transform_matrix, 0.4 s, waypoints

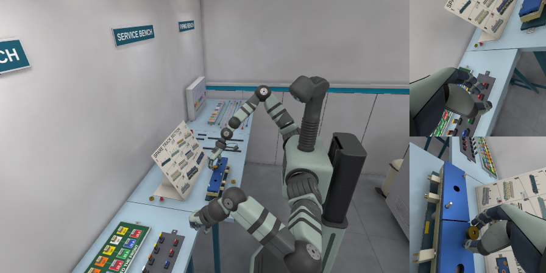R 484 -96 86, -1 -1 -100, 67 74 -1, 30, tips 12 18 105, 19 61 106, 5 60 105, -8 34 54. L 428 374 152, 0 0 -100, -90 43 0, 24, tips 13 -21 104, 19 -57 105, 5 -57 105, -8 -34 55. Base. Camera 234 893 842, 26 -84 -48, -96 -26 -6
right matrix: -0.744 0.669 -0.006 0.484 0.669 0.744 -0.007 -0.096 0.000 -0.009 -1.000 0.086; gripper: 0.030; thumb: 0.012 0.018 0.105; index: 0.019 0.061 0.106; middle: 0.005 0.060 0.105; ring: -0.008 0.034 0.054
left matrix: -0.430 -0.903 -0.002 0.428 -0.903 0.430 -0.001 0.374 0.002 0.002 -1.000 0.152; gripper: 0.024; thumb: 0.013 -0.021 0.104; index: 0.019 -0.057 0.105; middle: 0.005 -0.057 0.105; ring: -0.008 -0.034 0.055
base: 0.000 0.000 0.000

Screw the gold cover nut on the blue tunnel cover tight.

right matrix: -0.980 -0.200 -0.007 0.485 -0.200 0.980 -0.002 -0.097 0.007 -0.001 -1.000 0.086; gripper: 0.029; index: 0.019 0.060 0.106; ring: -0.008 0.034 0.055
left matrix: -0.429 -0.903 -0.003 0.428 -0.903 0.429 0.000 0.373 0.001 0.003 -1.000 0.152; thumb: 0.012 -0.020 0.105; middle: 0.005 -0.057 0.104
base: 0.001 0.000 0.000
